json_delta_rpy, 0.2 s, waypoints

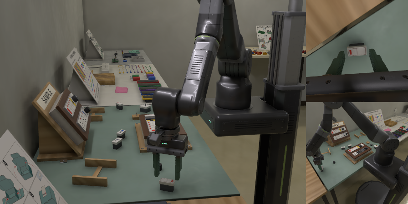R 404 413 55, 0 0 -100, 89 -45 0, 53. Base. Camera 552 1292 544, -11 -95 -29, -99 12 -1

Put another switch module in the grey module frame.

{"arm": {"position": {"x": -0.3, "y": -0.1, "z": -13.9}, "grip": 0.12}, "base": {"forward": -0.2, "left": 0.0, "turn_left": 0.0}}
